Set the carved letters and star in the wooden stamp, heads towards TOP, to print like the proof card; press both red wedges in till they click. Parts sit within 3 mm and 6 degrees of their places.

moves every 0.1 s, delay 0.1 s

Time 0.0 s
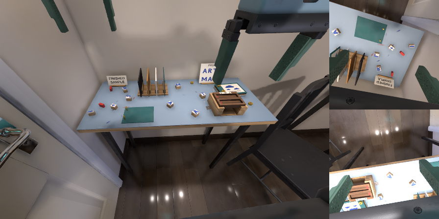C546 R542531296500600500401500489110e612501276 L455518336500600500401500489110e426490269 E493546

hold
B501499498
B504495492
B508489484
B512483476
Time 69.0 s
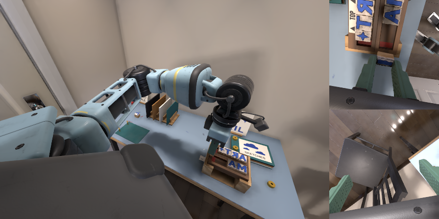C535 R583536219500600499446500584110e594505147 L546587308499600501445500417026e481540349 E557535

L515504492500496500500
L508503496
hold
hold
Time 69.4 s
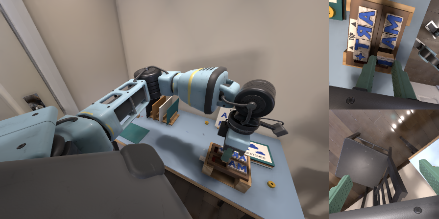C535 R583536219500600499446500584110e594505147 L553588303499600501450500413026e489540346 E557535

L499500500
hold
hold
L500505500499500499500
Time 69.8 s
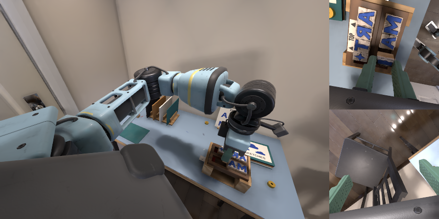C535 R583536219500600499446500584110e594505147 L553588303499600501450500413026e489540346 E557535

L500509499
L500511500
L500510500
L500509500
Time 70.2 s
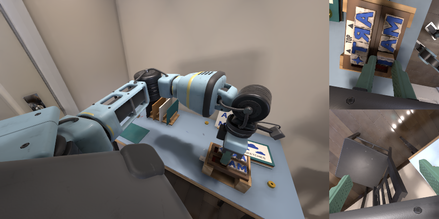C535 R583536219500600499446500584110e594505147 L553592303500600500450500413026e489542347 E557535

L500508500
L500508500
L500507500
L500505500
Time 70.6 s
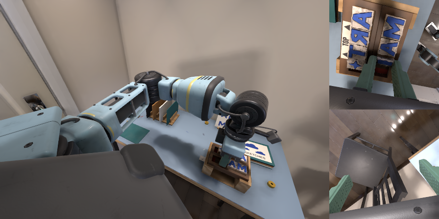C535 R583536219500600499446500584110e594505147 L553595303500600500450500413026e488544347 E557535

L500505500
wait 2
L502503499
L503501498
L503500498
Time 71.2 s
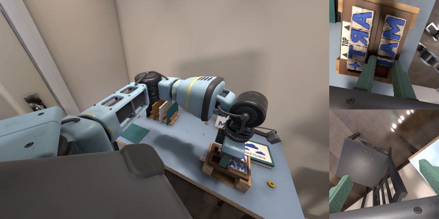C535 R583536219500600499446500584110e595506147 L553595303500600500450500413026e489545347 E557535

L502500499500500500510
L501500500500500500507
L500500500
hold
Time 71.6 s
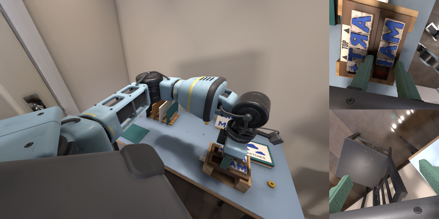C535 R583536219500600499446500584110e594505147 L554595303500600500450500413034e490544346 E557535

L500499500
L500493500
L499487501500499500508
L494485505500497500500
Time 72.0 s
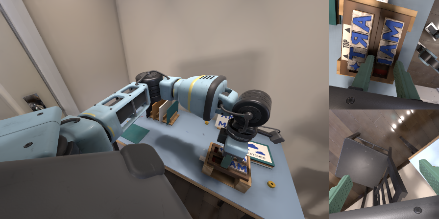C535 R583536219500600499446500584110e594505147 L554592303500600500451500413033e489543346 E557535

L489486510500494500500e486490505
L484491514500492500500
L481496518500490500500
L475499523500488500500
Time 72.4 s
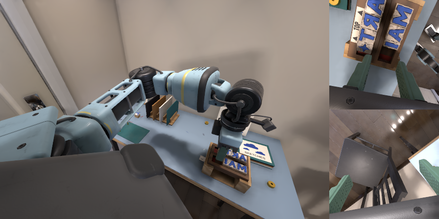C535 R583536219500600499446500584110e594506147 L548588309500600500461500408041e481541349 E557535

L470500527500486500500
L465500531500483500500
L463500533500482500500
L463500534500482501500
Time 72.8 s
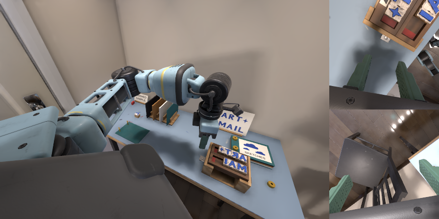C535 R583536219500600499446500584110e594506147 L533588322501600500484500401041e462543353 E557535

L463500534500482501500
L463500534500482500500
L462500534500482500500
L462500534500481500500
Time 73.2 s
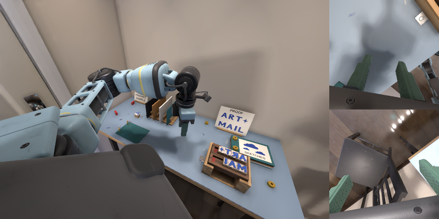C535 R583536219500600499446500584110e594506147 L519588335501600500508500400041e446544353 E557535

L463501534500481500500
L463501534500482500500
L463502534500482501500
L463504534500482501500
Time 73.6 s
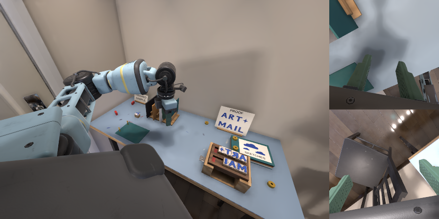C535 R583536219500600499446500584110e594506147 L501589352500600500539499408041e424546347 E557535

L463506534500482500500
L463507534501482500500
L464508534501482500500e477503488
L464509533500482500500e481504489
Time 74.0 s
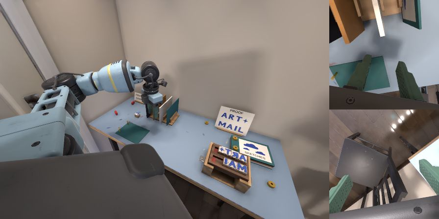C535 R583536219500600499446500584110e594505147 L487591365500600500560500420041e414546342 E557535

L463509533500482500500e484503490
L463509534500482500500e486501491
L464510533500482500500e489502493
L468510530501483500500
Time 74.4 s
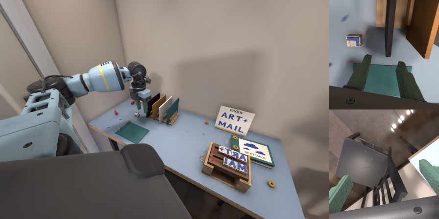C535 R583535219500600500446500584110e594505147 L471595380501600499579499439041e407547337 E557535

L473510525501486500500
L483511515500491501500
L493512507500495501500
L499508502501497500500
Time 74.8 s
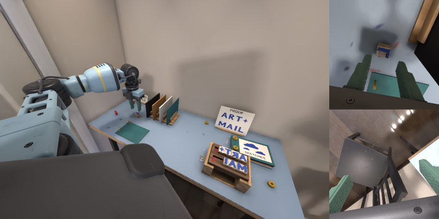C535 R583536219500600499446500584110e594505147 L461600389500600500589500455041e405547335 E557535

hold
L500500500500500500500
hold
hold
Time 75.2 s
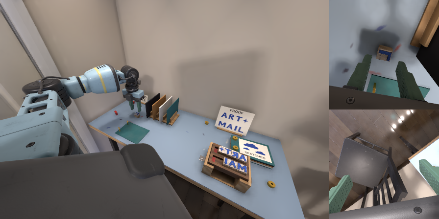C535 R583535219500600499446500584110e594505147 L461601389500600500590500456041e404547335 E557535

L500505501500501500500
L500510501500502500500
L500513501500502500500
L501513500
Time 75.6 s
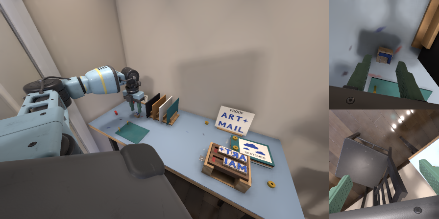C535 R583535219500600499446500584110e594505147 L461604390500600500589500454041e405547335 E557535

L501511500
L500509500500500500494
L500505500
L500502500
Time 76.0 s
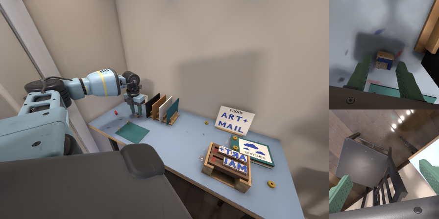C535 R583535219500600499446500584110e594505147 L461609390500600500589500454041e405547336 E557535

L500501500
hold
hold
L500500500500500500487
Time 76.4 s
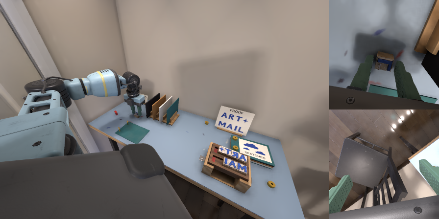C535 R583536219500600499446500584110e594505147 L461609390500600500589500454035e405547336 E557535

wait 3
L500500500500500500495
hold
hold
L500494500500502500500
L501488499500503500500
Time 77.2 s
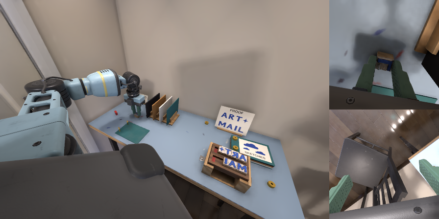C535 R583536219500600499446500584110e594505147 L461609390500600500589500454026e405547336 E557535

L505483495500506500500
L509481491500508500500
L514483487500510500500
L518487484500510500500
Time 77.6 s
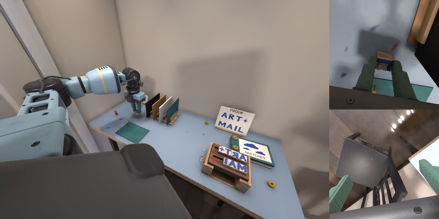C535 R583535219500600499446500584110e594505147 L464601387500600500584500445026e405547336 E557535

L524489478500512500500
L528487474500514500500
L532486470500517501500
L534485468500518500500
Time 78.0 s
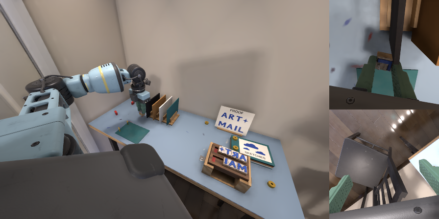C535 R583535219500600499446500584110e594505147 L473597378500600501573500432026e407546337 E557535

L535485467499518500500
L535485467499518500500
L536486467500518500500
L536488467500518500500
